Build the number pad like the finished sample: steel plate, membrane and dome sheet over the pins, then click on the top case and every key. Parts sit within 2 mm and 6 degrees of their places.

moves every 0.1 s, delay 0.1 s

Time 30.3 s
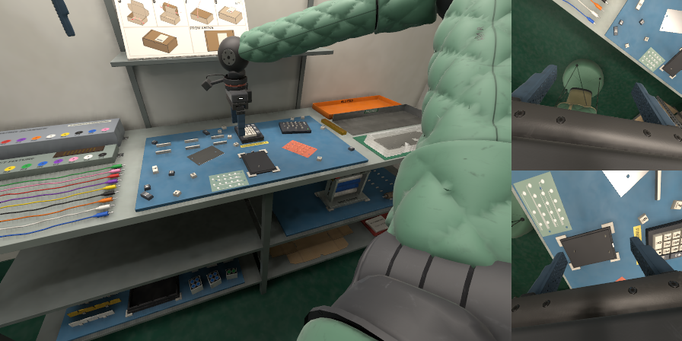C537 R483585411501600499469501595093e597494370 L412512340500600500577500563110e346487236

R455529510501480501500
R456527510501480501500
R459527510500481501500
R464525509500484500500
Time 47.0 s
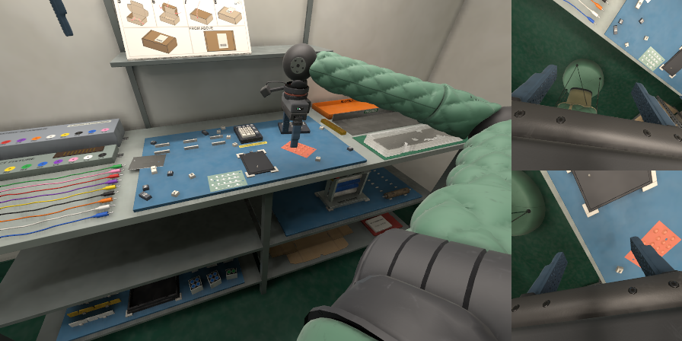C537 R526586398496600498487502599094e643559356 L411512340500600500577500563110e345488236

R499502498
R498503498499501501500
R497504498499501502500e498505503 Le501502505
R497503497499501502500e498504502 Le501502505
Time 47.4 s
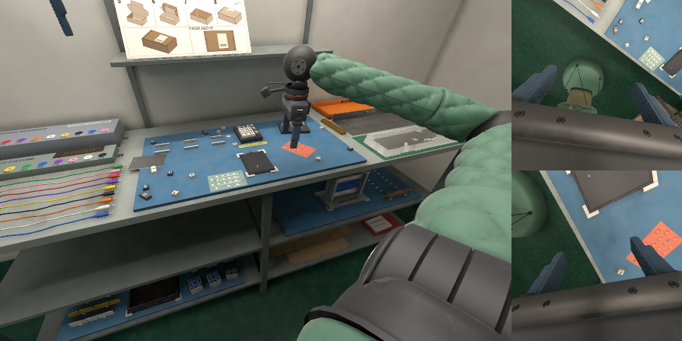C537 R526587398495600497488503599094e643562356 L411512340500600500577500563110e345488236

R498502497499501501500e498501502
R498502497e499498502
R498502497499500501500e498499502
R497503497499500501500e497502503
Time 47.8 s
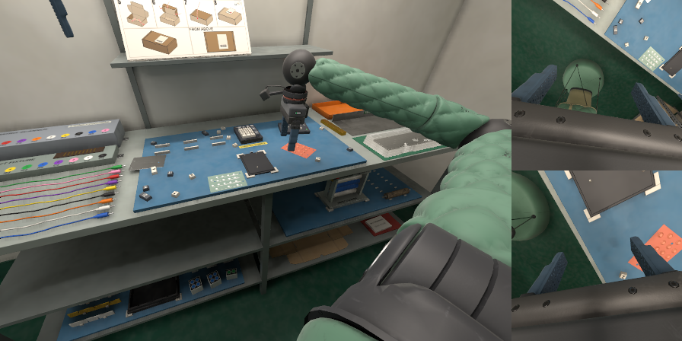C537 R524590398494600496489504599094e641567357 L411513340500600500577500563110e345488236

R497502497499501501500e497503503
R496502497499501501500e497501503
R495502496499500501500e498501503
R495502497e496493504
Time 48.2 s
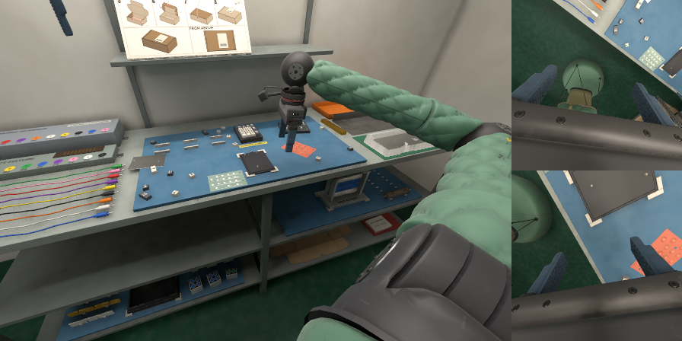C537 R522591397492599494490505599094e640570358 L411512340500600500577500563110e345487236

R494502497499500501500e497496504
R493500497e494506506
R492501496e491517508
R491501497500499501500e490519509
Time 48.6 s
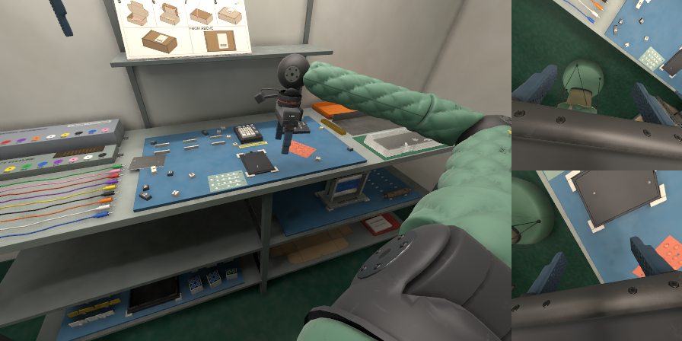C537 R520592397491599492490507599094e640565359 L411512340500600500577500563110e345487236

R491501497499499501500e490515509
R491501497e490515509
R490498497500500501500e489513509
R490499496500499501500e489510509
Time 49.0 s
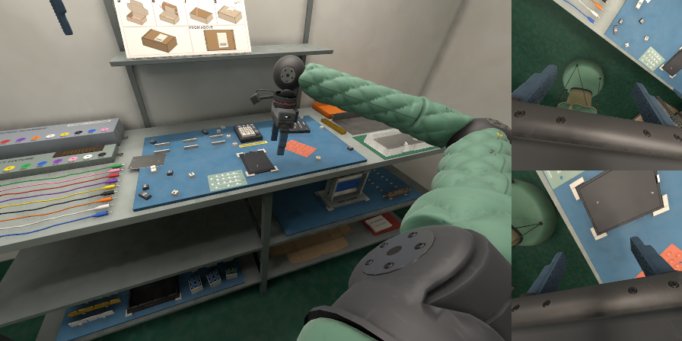C537 R516593396490599491489508599094e637569361 L411512340500600500577500563110e346487236

R490499496e489510509
R490499497e487508510
R489499497500499500500e488506510
R489499496e488506510
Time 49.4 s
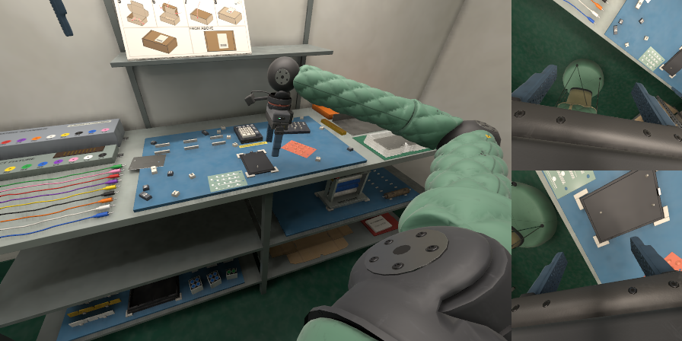C537 R512593395489599491488508599094e634571364 L411512340500600500577500563110e345487236

R489498496500499500500e488504510
R490497496500499500500e489503509
R490497497500499500500e489502509
R490497497500499500500e487502510
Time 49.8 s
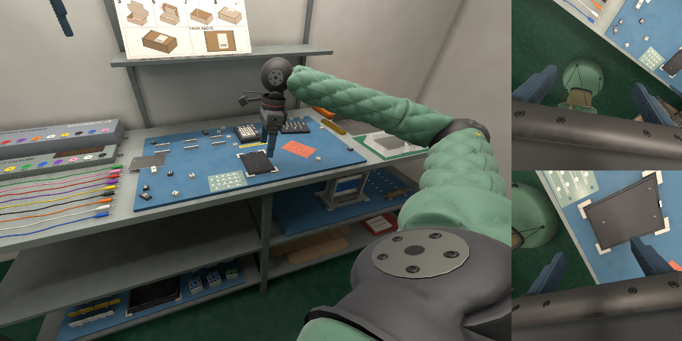C537 R508594394490599491487508599094e630571367 L411512340500600500577500563110e345487236

R489497497e487501510
R490497496501499500500e488500509
R491496497501499499500e488498509
R491496496501499499500e488498509
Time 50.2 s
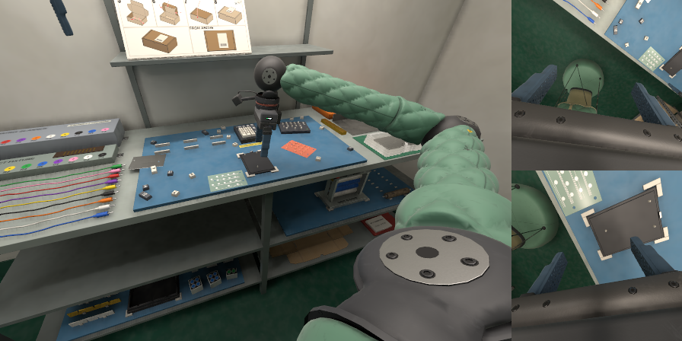C537 R504593393490599491485508599094e627570370 L411512340500600500577500563110e346487236

R490495497501499499500e489497509
R491496497e490497508
R492495497501499499500e490497508
R492495497501499499500e490497508
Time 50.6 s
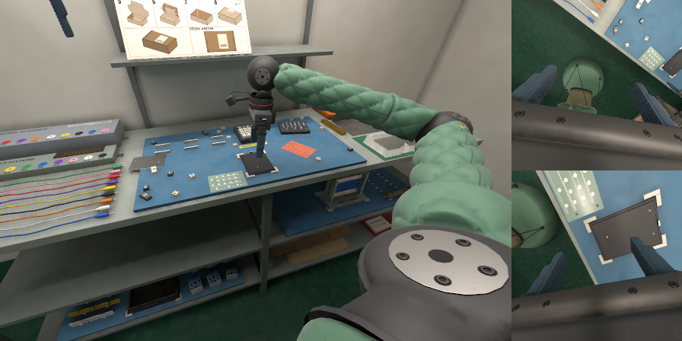C537 R499592393492599492484507598094e624568373 L411513340500600500577500563110e346487236

R492495497501499499500e489495508
R493495497501499499500e491496507
R493495497501499499500e490493507
R494495497501499499500e492493506
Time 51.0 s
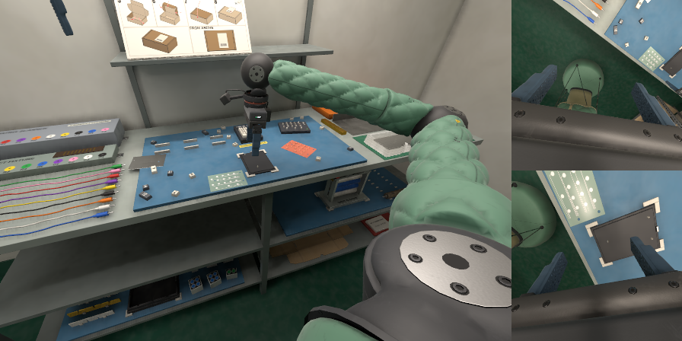C537 R496590392493600493483506598094e621565375 L411512340500600500577500563110e346487235

R494495498501499499500e492494506
R495495498502499499500e491495506
R495495498e491494506
R495495498501500499500e491494506
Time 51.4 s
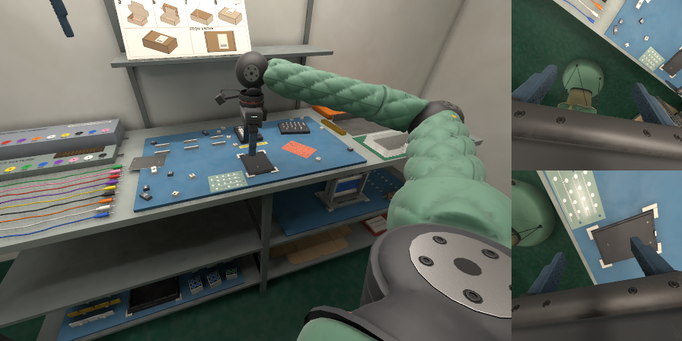C537 R494590391495600495481504598094e618562377 L411513340500600500577500563110e346487236

R496495498501500499500e492493506
R496495498501500499500e492495506
R497495498502500499500e493495504
R497496498e493495504 Le501501506
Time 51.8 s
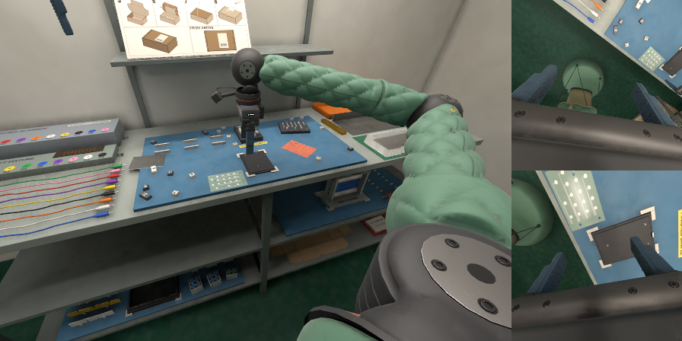C537 R492588391496600496481503598094e617559378 L411512340500600500577500563110e346487235

R497496499501500499500e494493503
R497496499501500499500e493494504
R498495499e492497504
R498495498501500499500e495495503
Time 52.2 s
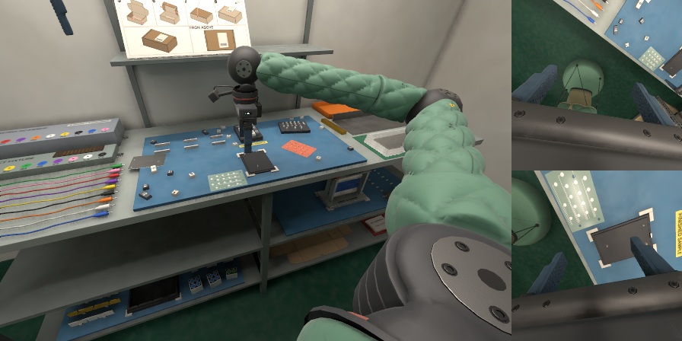C537 R491587391498600497481502598094e615556379 L411512340500600500577500563110e346487235

R499497498501500499500e495496503
R498496499e495497503
R499496499501500499500e496498503
R499497499e495498503
